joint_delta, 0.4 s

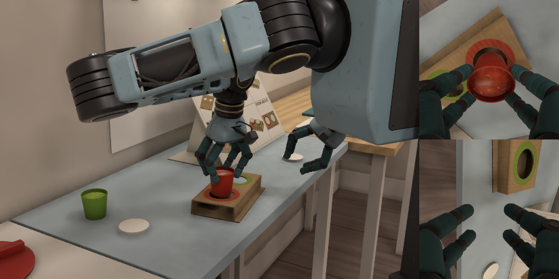R joints 55 49 -94 139 20 -65 59, 352 -28 943, 47 41 -78, 59 51 62, 34, tips 18 -25 131, 19 25 131, -19 26 131, -19 -25 131. L joints 56 60 -77 136 58 -89 -8, 350 176 948, 15 1 -99, -13 99 -1, 40, tips 19 30 130, 19 -26 131, -19 -23 130, -19 27 131. Torso joints 772. Base. Camera -490 626 1307, 86 -43 -29, -45 -90 0

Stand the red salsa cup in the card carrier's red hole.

R500500500500500500500501t500500500i500499500m500500500r500500500 L465490471470444537496485t500498500i500505499m500503499r500495499 B500500500
